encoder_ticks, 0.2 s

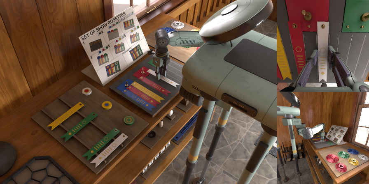R joints 92 96 -76 137 105 -96 -134, 513 -124 43, -2 0 -100, 1 -100 0, 29. Torso joints 605. Base. Camera -161 848 1132, 45 -52 -72, -76 -65 0
3098,3138,1184,3608,3245,955,521,29,605,0,0,2048

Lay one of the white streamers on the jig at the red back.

3103,3136,1185,3609,3244,958,524,38,605,0,0,2048
